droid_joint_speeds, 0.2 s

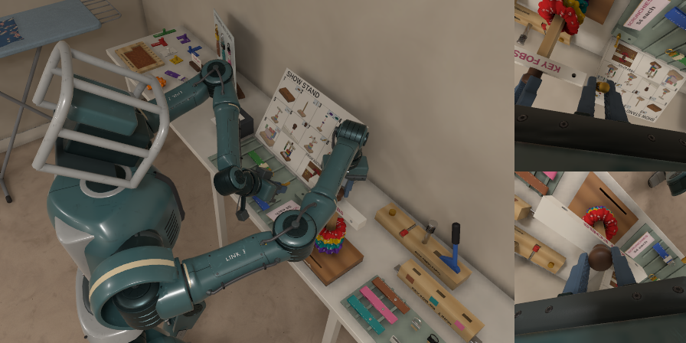R joints 93 -1 -81 44 -93 98 156, 580 -5 1055, -2 2 -100, -94 35 3, 32. L joints 104 18 -109 125 -128 101 -43, 442 76 1038, 73 24 -64, -41 90 -13, 14. Torso joints 429. Base. Camera 134 -652 1932, 22 65 -72, 95 -32 -1

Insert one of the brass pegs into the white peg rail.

[0.01, -0.01, 0.00, -0.02, 0.00, 0.01, -0.01, 1.00, 0.21, -0.31, -0.65, -0.15, -0.47, -0.15, -0.28, 1.00, -0.004, 0.000, 0.000, 0.00]
